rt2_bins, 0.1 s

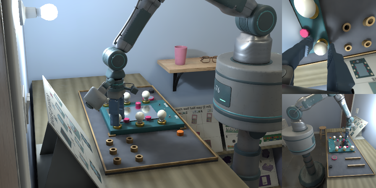R 641 72 64, 0 0 -100, 54 84 0, 45. Base. Camera 948 1399 663, -28 -90 -34, -96 29 1

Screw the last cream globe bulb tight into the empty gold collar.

0 124 129 128 129 127 170 126 128 128 128
